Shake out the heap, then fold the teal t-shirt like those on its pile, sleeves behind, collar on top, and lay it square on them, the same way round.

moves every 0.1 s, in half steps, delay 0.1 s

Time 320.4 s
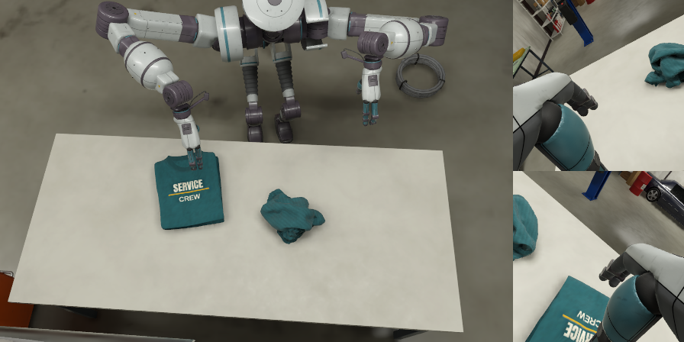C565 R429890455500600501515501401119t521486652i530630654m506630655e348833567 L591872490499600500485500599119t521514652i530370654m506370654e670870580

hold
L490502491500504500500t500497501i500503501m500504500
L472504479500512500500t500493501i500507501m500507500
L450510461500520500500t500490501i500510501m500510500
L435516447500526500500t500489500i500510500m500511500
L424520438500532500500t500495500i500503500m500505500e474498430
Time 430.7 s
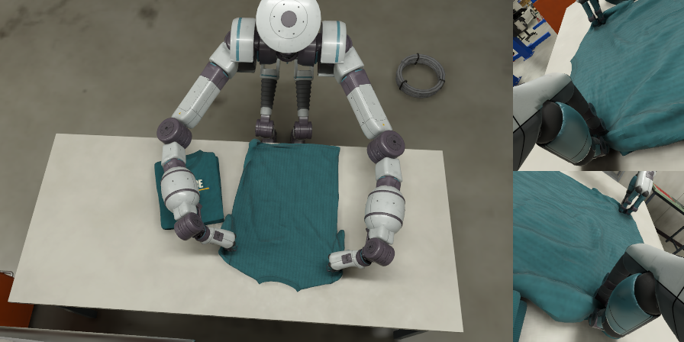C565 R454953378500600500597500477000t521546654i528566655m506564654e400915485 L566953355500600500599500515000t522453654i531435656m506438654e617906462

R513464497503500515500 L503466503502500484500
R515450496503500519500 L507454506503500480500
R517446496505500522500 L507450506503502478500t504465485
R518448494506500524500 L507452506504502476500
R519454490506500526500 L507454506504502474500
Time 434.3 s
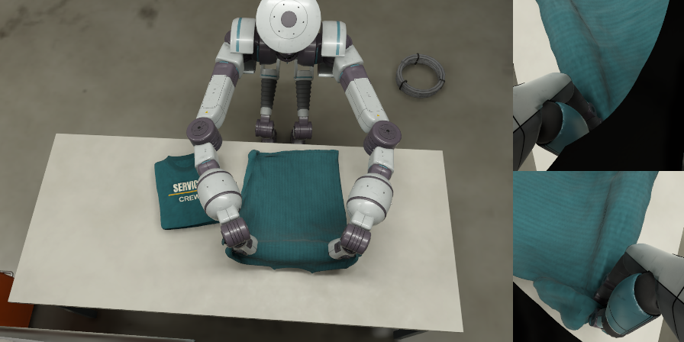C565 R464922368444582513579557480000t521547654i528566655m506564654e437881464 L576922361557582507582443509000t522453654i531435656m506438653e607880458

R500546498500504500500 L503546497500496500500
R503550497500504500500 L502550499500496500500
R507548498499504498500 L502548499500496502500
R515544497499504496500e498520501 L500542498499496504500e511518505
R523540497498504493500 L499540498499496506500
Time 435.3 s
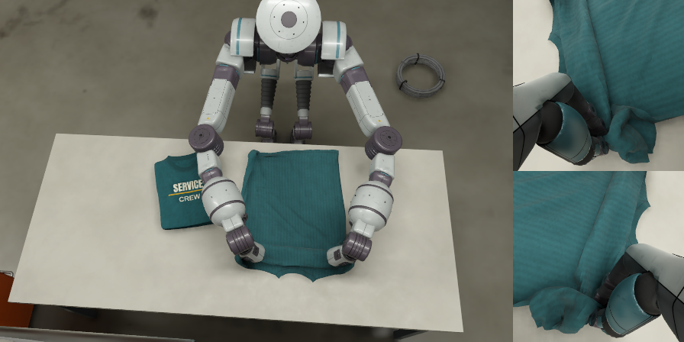C565 R472942367451586515582551474000t521547654i528566655m506564654e437893464 L575943360550586509585450516000t521453654i531435656m506438653e611892458

R499538487492504475500 L499536487494498523500
R487526485492502475500 L502526482496498526500
R476516482492500475500 L509516480496498526500
R464506479493500478500 L514508477494500523500
R455506481494500482500 L516504477495500519500
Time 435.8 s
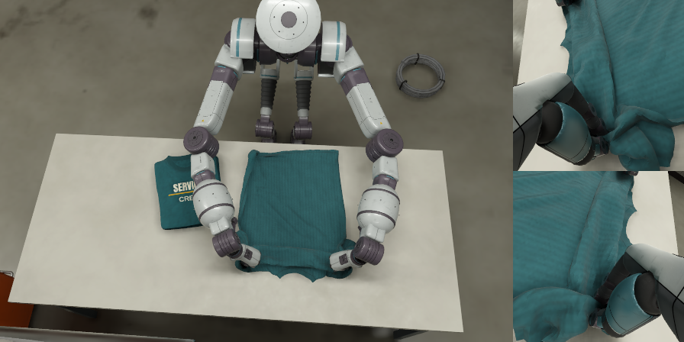C565 R471951362471595509590530470000t521547654i528566655m506564654e431901467 L575951356529595506594470519000t521453654i531435656m506438653e614899460

R465502483495500486500 L511502480497500514500
R472502489496500491500 L509502488498500508500
L503502495t504466485
R494500499 L502500499m500508496
R500500500
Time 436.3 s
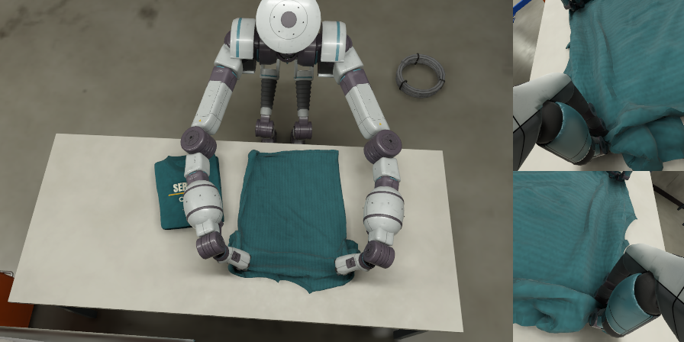C565 R464951359480598506593521469000t521547654i528566655m506564654e428903468 L577952352521598504596479519000t521452654i531435656m506438653e612900460

hold
hold
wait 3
R499486506500502500500e485490504 L501488504500498502500
R499472514500506500500 L502474511500494502500
R498454524500508500500 L503460521500492500500e543486517
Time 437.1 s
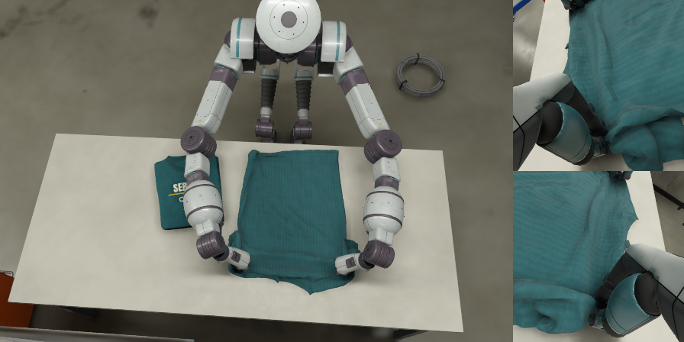C565 R464951359480598507593521469000t521547654i528566655m506564654e427902468 L577951352521598504596479520000t521452654i531435656m506439653e613900460

R500446535500508498500 L501454529500492500500
R500444541500508498500 L502454533500492500500
R499452545500508500500 L504462536500492500500
R501464537500506500500 L503472532
R500476527 L503482523
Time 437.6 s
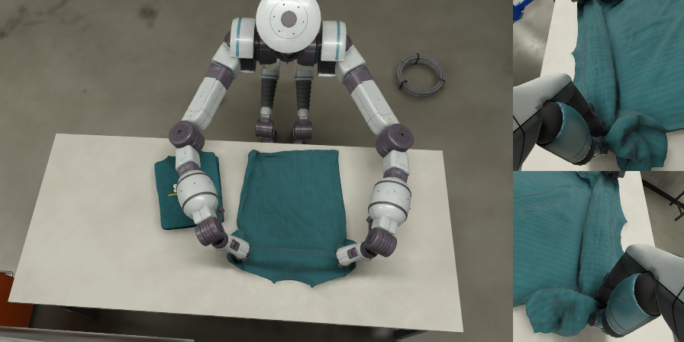C565 R464939368480598508590521462000t521547654i528566655m506564654e415900473 L577940359521598505594479527000t521452654i531435656m506439653e625897465

R501490515 L501492513502498500500
R499498504
hold
hold
hold
